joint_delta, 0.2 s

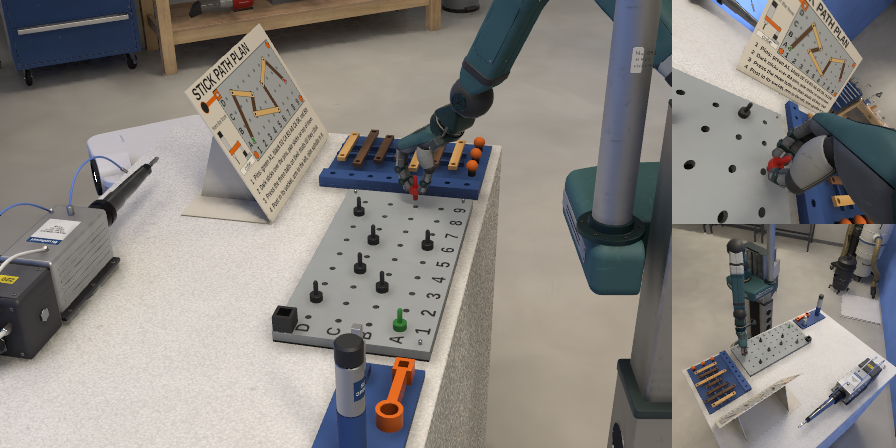R joints -47 42 112 -12 0, 428 420 966, 1 0 -100, 68 74 0, 13, tips 14 32 124, 25 60 125, 6 60 125. Torso joints 768. Base. Camera -1160 471 1774, 87 6 -49, 5 -100 -4

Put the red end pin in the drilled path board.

R499507498495502487t503524491i497488496m499490495 B500500500
